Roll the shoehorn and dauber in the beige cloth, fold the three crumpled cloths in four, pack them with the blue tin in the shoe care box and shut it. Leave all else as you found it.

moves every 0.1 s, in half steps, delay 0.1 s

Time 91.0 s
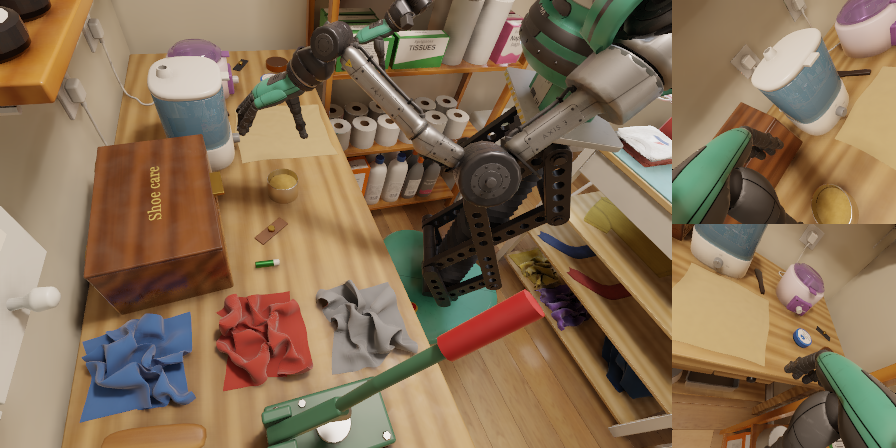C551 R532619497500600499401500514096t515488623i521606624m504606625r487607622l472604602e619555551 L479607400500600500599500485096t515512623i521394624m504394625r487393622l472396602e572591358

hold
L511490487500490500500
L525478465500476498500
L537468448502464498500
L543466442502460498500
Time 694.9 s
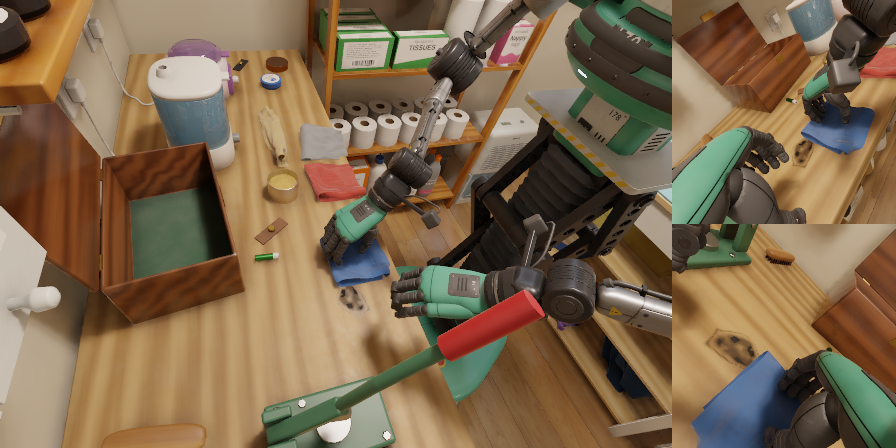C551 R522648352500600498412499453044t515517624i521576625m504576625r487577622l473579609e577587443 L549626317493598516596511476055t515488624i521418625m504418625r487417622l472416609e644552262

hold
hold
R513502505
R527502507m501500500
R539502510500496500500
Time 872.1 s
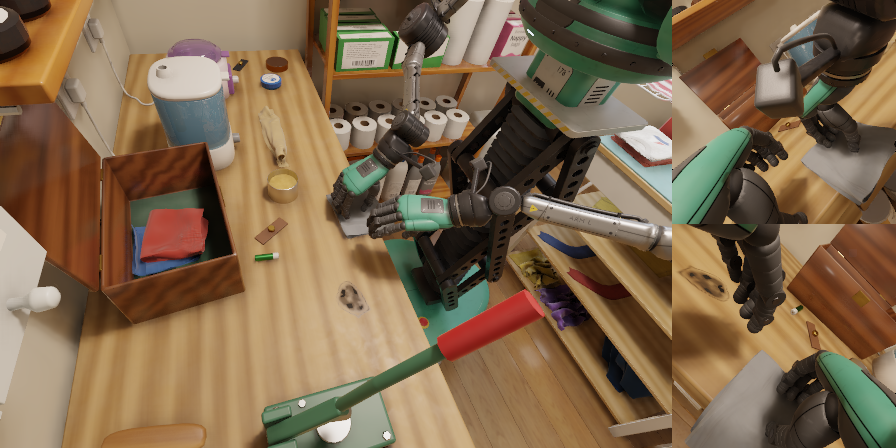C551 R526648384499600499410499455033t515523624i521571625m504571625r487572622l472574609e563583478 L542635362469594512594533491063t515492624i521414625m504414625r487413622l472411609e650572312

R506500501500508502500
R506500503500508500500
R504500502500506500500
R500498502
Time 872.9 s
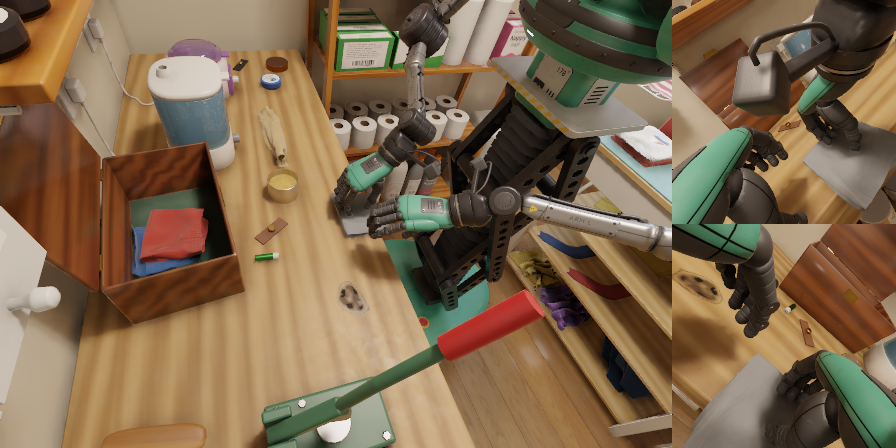C551 R528644384498600499409497459033t515522625i521571625m504571625r487572622l472574610e563583479 L542635362469594512594533491063t515492624i521414625m504414625r487413622l472411609e650572312

R500478500
hold
hold
hold
R504490520495490507500t500494500i500506500m500506500r500506500l500505500
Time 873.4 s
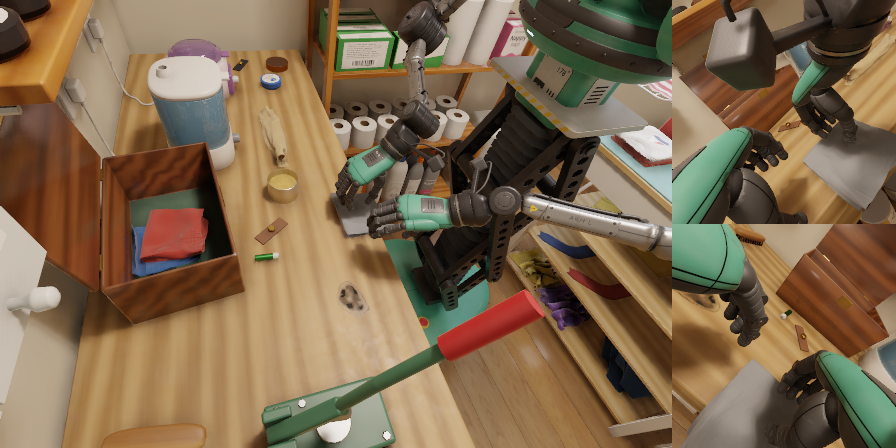C551 R528641384497600498409497459033t515522625i521571625m504571625r487572622l472574609e562583480 L542635362469594512594533491063t515492624i521414625m504414625r487413622l472411609e650572312

R510480539487480511500t500490500i500511500m500510500r500510500l500510500
R513476553483476514500l500508500
R513478551483478512500t500499500i500501500m500501500r500501500l500500499 L500500504
R514486539485484511500t500497500i500502500m500503500r500503500l500502500 L501502514
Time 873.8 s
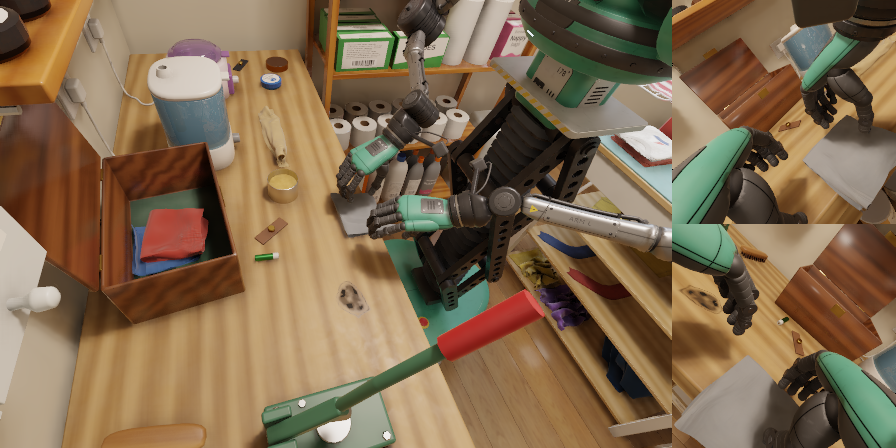C551 R529638391490599490415486449052t515514625i521581625m504580625r487581622l472583610e564580496 L542635362469594512594533491063t515492624i521414625m504414625r487413622l472411609e650572312

R516494525487490511500t500493500i500506500m500506500r500506500l501504500 L502504526500498502500
R518500516487494513500 L505506534
R518500516487494513500 L505506536500500502500
R516498519487494511500l500502500 L505506536
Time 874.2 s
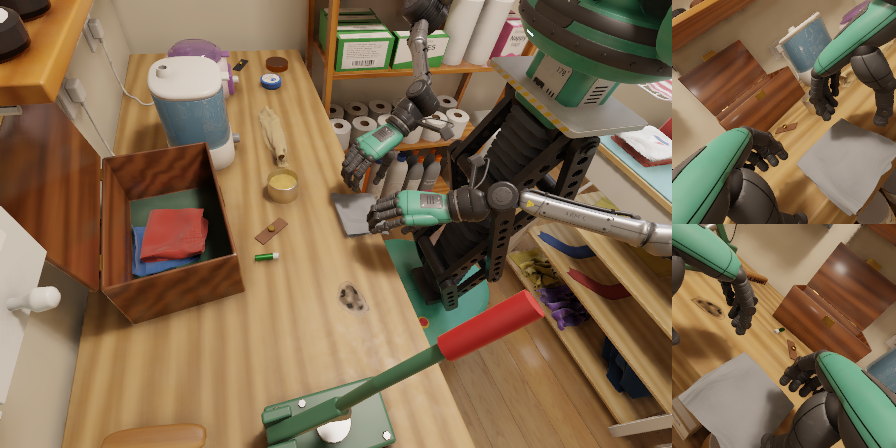C551 R532636396482596479421474445062t515508625i521586625m504585625r487586622l473586609e569578504 L543636367468594512594533491063t515492624i521414625m504414625r487413622l472411609e652576317

R516498517489494509500l499503500 L503506534
R509500511493496507500 L502504522
R504500504 L501502508500500502500
hold
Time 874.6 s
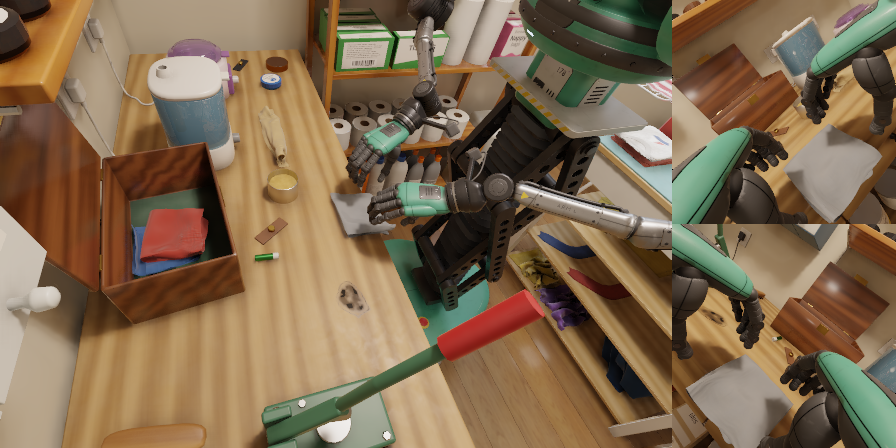C551 R534636399478593472425465444064t515507625i521586625m504586625r487586622l472589609e572578508 L543637372467594512594534491063t515492624i521414625m504414625r487413622l472411609e652579320

hold
hold
R512514499495500507500t500496500i500504500m500504500r500505500l500503499 L509512511501500508500t500504500i500496500m500496500r500496500l500497499
R526528496489500515500e530520497 L518526520502500518500
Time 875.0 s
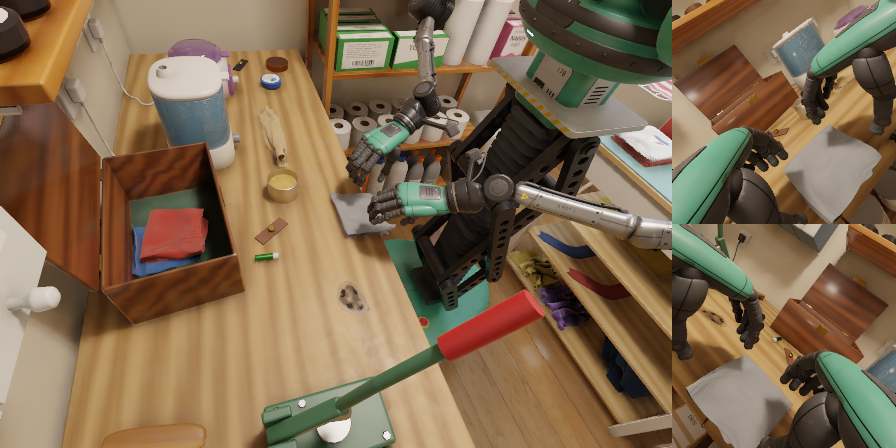C551 R534636398477593472425465444064t515507625i521586625m504586625r487586622l472589609e573578508 L543637372466593512593535491064t515492624i521414625m504414625r487413622l472411609e653580322

R538536494488500517500l500503499e542526494 L527536528502500522500
R533536493486500519500t500498500i500502500m500503500r500502500l500502499 L522536524502500524500
R523542492484500522500t500493500i500507500m500508500r500507500l500506497 L512542517503500528500t500506500i500494500m500494500r500494500l500495498
R509552493480500526500t500491500i500510500m500510500r500509500l500508497 L505552510501500532500t500510500i500490500m500490500r500490500l500492497
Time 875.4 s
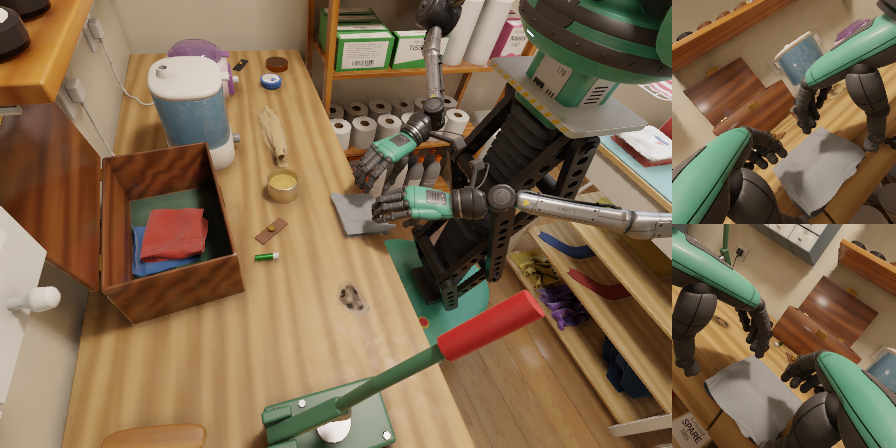C551 R540643397466587464430451448073t515503625i521591625m504591625r487592622l473592608e581584506 L547643377452587514587549492071t515496624i521410625m504410625r487409622l472408608e666586343

R493550491481500528500l500507497 L494556505501500530500
R479542486480498526500i500503500l499505498 L480548502503500530500
R466526481484498520500 L462528500502500526500
R460514478489500513500 L453514496502500518500
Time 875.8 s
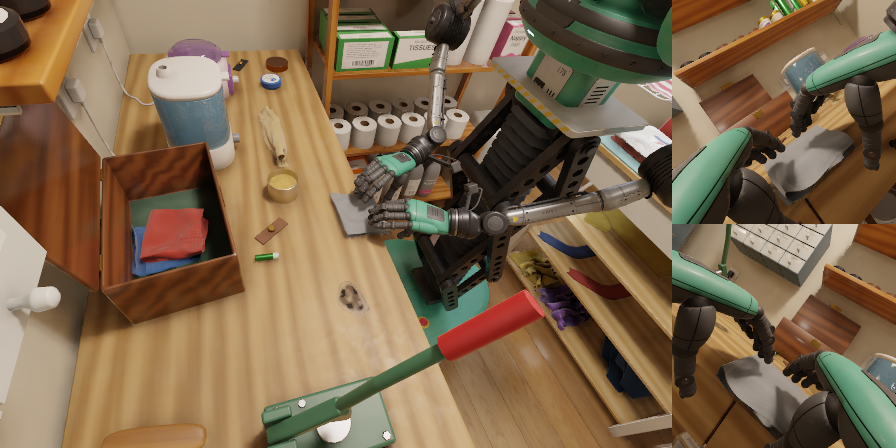C551 R537652395452574454440433456091t515494625i521600625m504600625r487600622l472599605e584589498 L544653378435574515574567492091t515506624i521400625m504400625r487400622l473401605e662591373

R464506479495500507500 L455504496501500510500
R472500483 L466500497
R483496490 L482496500
L492496501
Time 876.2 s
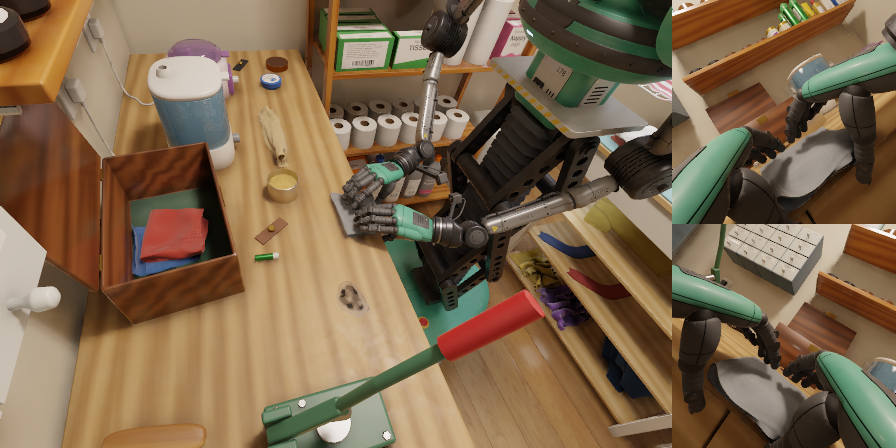C551 R530653391449570451443429458091t515494625i521600625m504600625r487600622l472600605e581590494 L536654377430570516570571493091t515506624i521400625m504400625r487400622l473401605e656594374

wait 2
L500500500
Rt500503500i500497500m500497500r500497500l500498501 Lt500497500i500504500m500503500r500503500l500501501
R502498502t500505501i500496501m500498500r500494500l500495502 L502496500500500498500t500493501i500503501m500501500r500506500l500503502
R504494504502500500500t500499500i500499500m500499500r500498500l500498501 L504494502t500498500i500501500r500502500l500501500
